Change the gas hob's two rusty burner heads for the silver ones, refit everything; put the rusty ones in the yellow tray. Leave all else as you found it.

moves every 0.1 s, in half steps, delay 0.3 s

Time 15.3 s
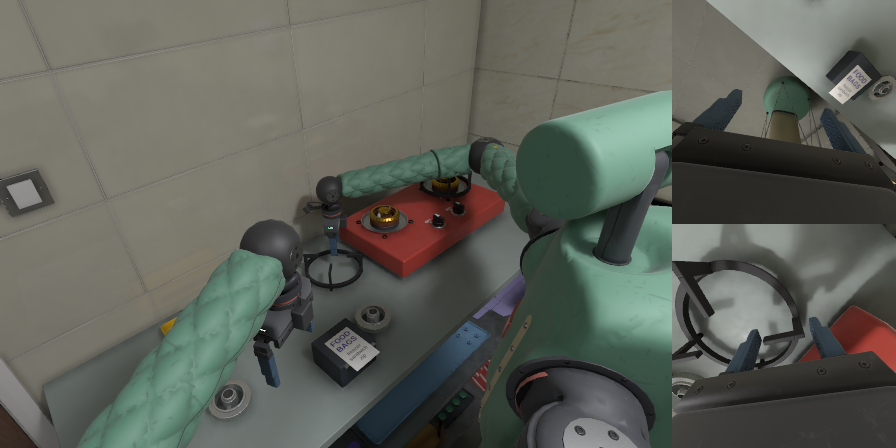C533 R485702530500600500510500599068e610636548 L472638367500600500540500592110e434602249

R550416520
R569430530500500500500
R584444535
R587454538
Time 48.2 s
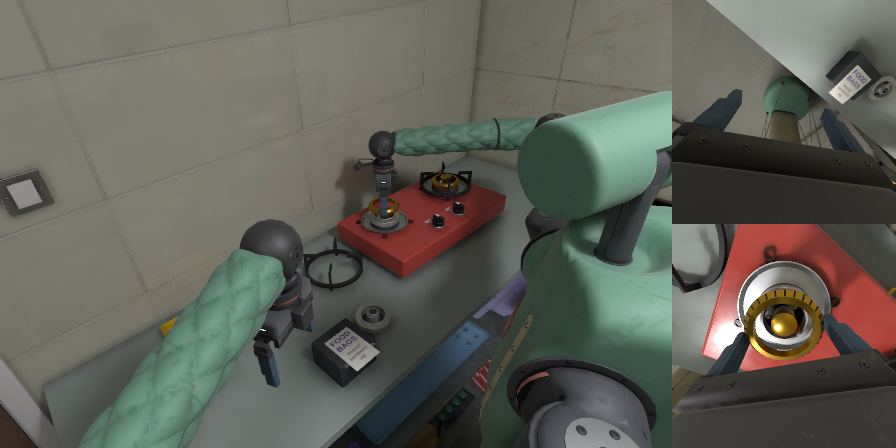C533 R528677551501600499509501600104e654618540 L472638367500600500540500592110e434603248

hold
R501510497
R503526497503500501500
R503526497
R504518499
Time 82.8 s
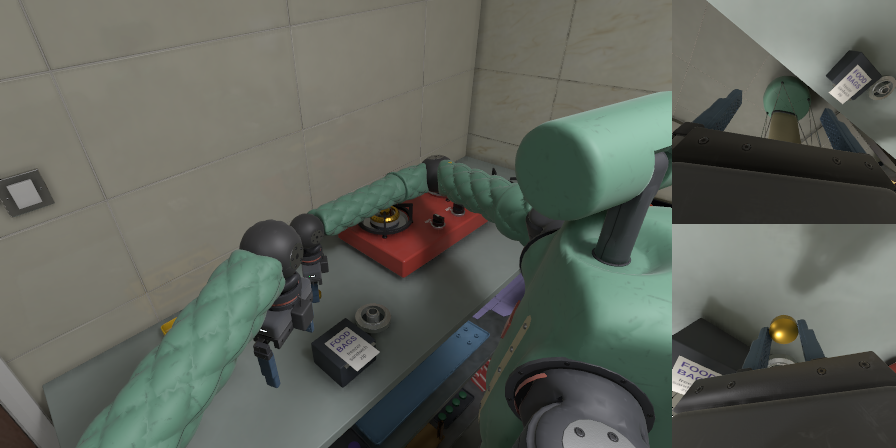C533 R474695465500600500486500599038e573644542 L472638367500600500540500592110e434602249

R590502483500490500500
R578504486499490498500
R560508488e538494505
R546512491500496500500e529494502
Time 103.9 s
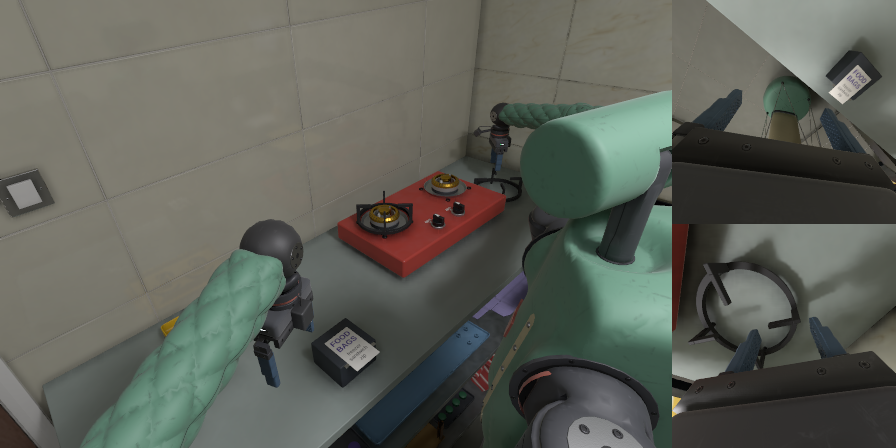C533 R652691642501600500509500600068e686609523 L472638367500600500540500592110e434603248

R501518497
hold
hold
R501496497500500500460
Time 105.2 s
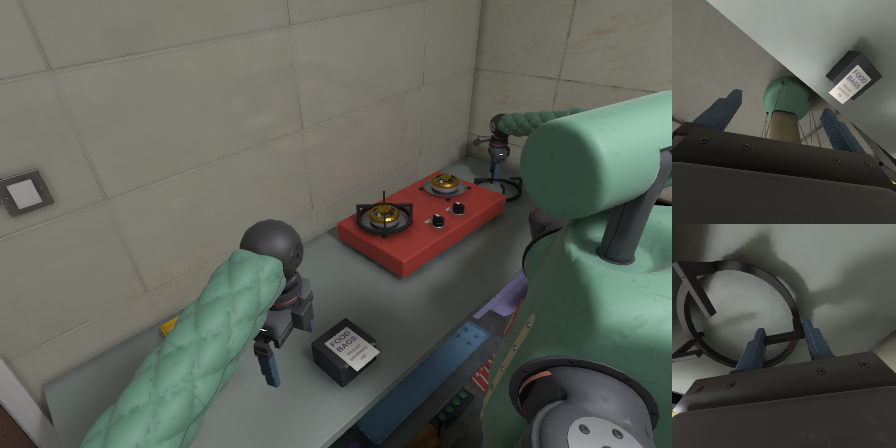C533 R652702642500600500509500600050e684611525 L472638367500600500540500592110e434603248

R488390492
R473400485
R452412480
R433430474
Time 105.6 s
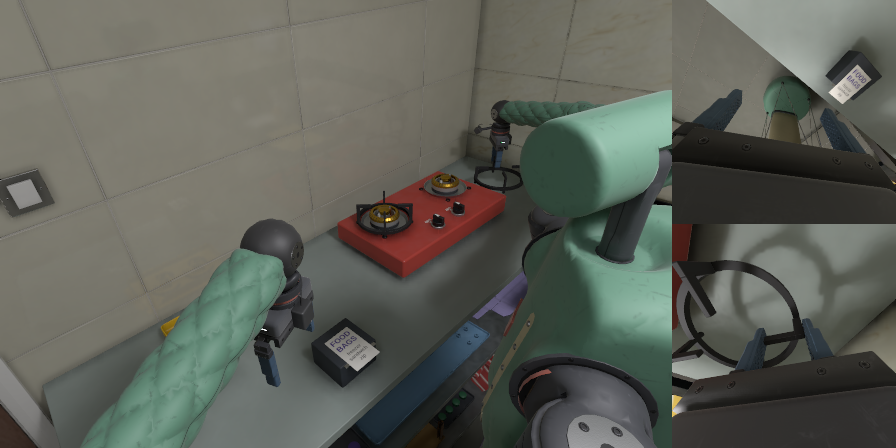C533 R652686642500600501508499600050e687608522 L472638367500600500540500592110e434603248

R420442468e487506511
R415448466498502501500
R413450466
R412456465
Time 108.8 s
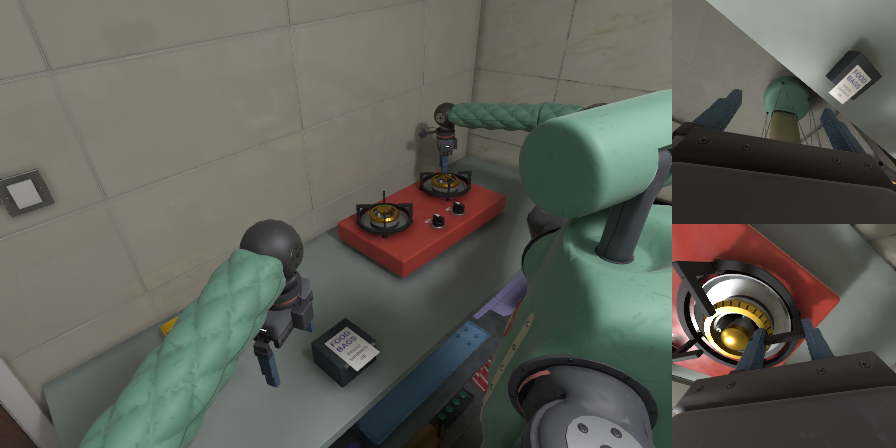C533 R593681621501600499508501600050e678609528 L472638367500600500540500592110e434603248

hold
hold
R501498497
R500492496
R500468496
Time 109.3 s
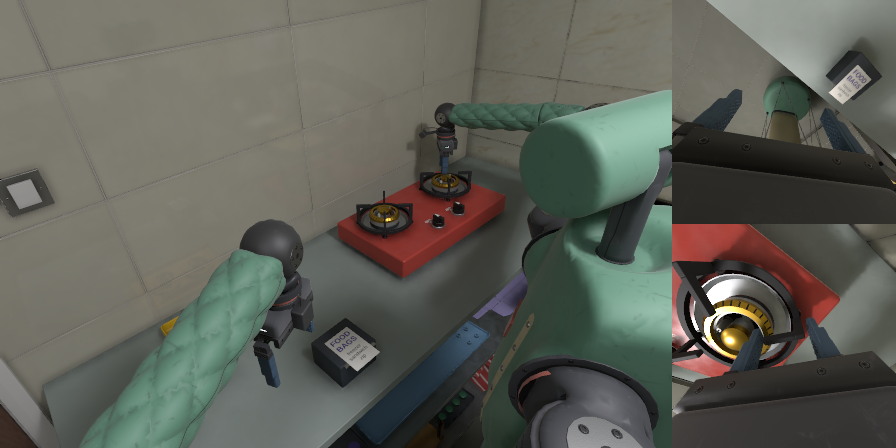C533 R593681621500600500508500600060e678609528 L472638367500600500540500592110e434603248

R502440495502500499540
R507420491502500499540
R515406482500500500521
R526408467
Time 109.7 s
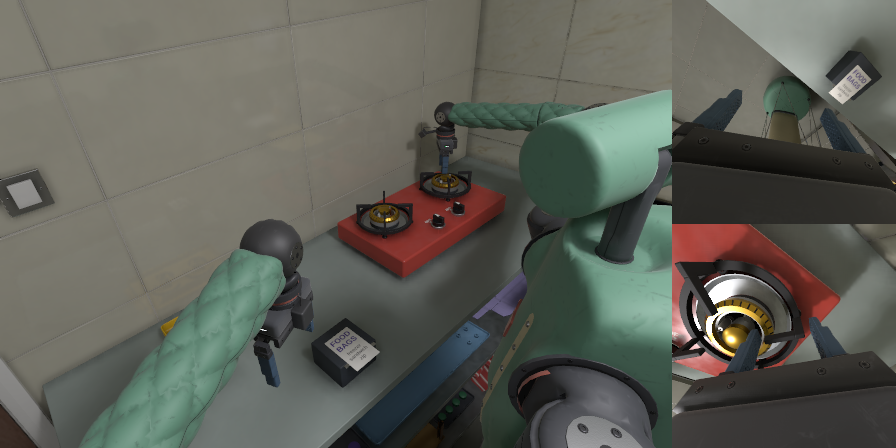C533 R593680621501600498508502600068e678609528 L472638367500600500540500592110e434603248

R536420454
R540432453e533490475
R535448457e530494476
R524464467e520500484
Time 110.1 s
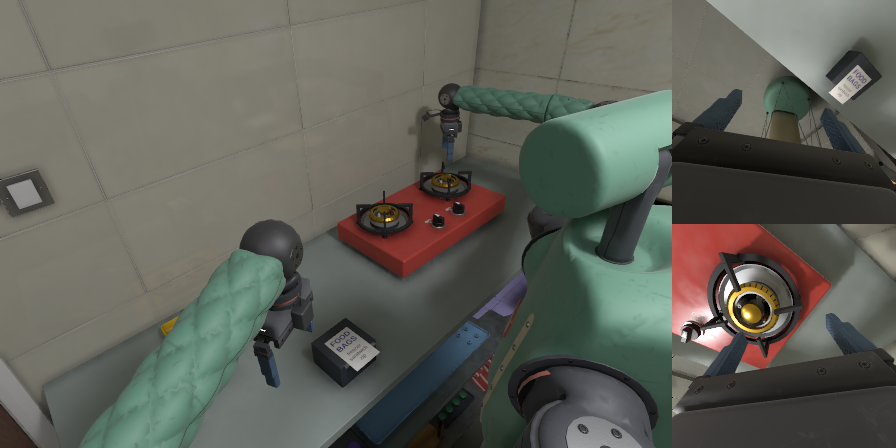C533 R596661617501600499508501600110e683606525 L472638367500600500540500592110e434603248

R518474478
R508488488
hold
R500496496
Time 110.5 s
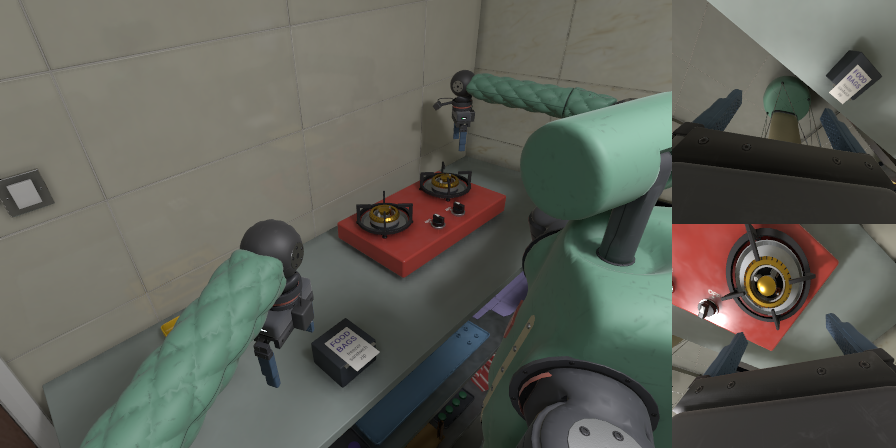C533 R603651609501600499508501600110e691604518 L472638367500600500540500592110e434603248

hold
hold
hold
hold
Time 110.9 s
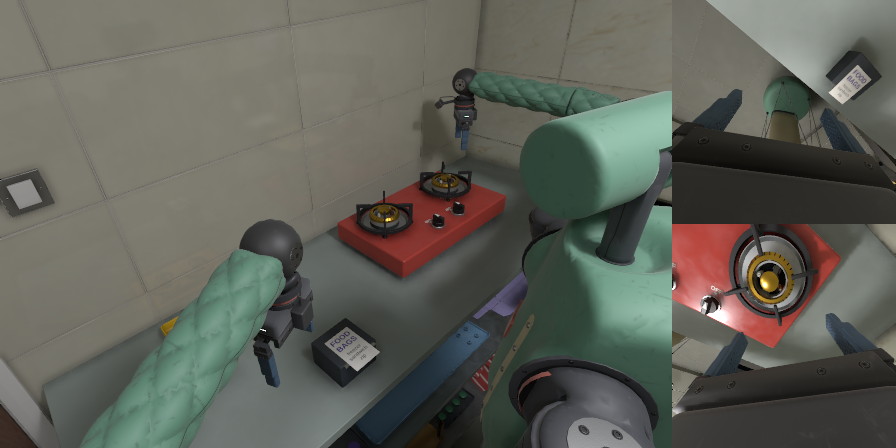C533 R604649607501600499508501600110e692604517 L472638367500600500540500592110e434603248

hold
hold
hold
hold
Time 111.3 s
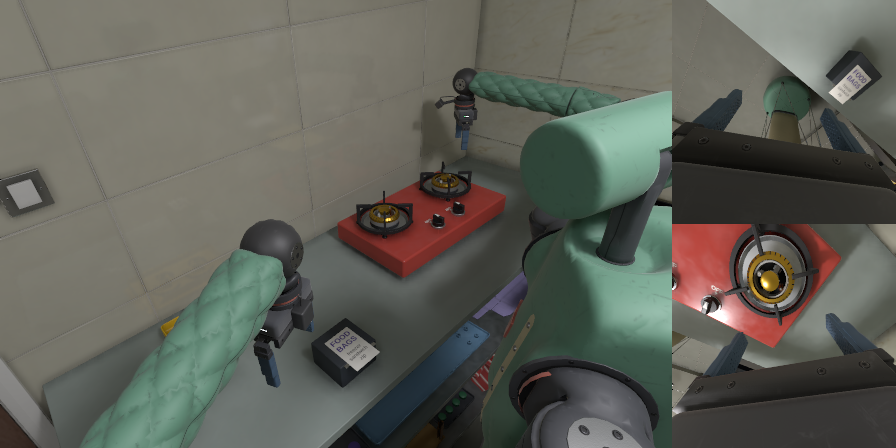C533 R604649607501600499508501600110e692604517 L472638367500600500540500592110e434603248

hold
hold
hold
hold
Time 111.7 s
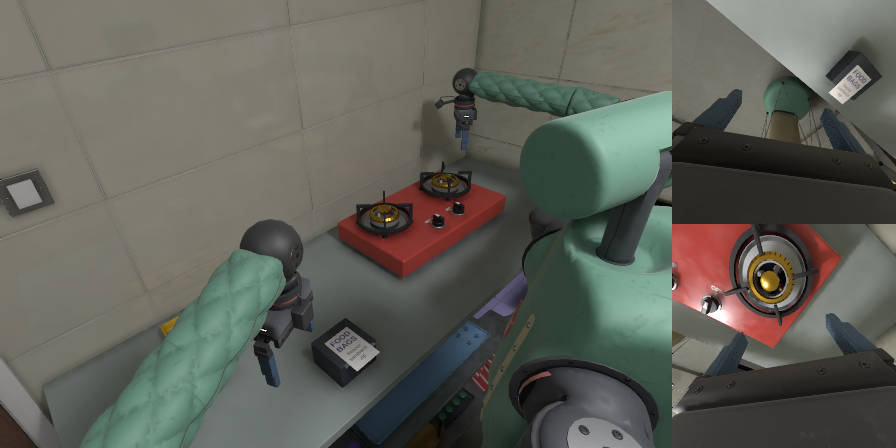C533 R604649607501600499508501600110e692604517 L472638367500600500540500592110e434603248

done
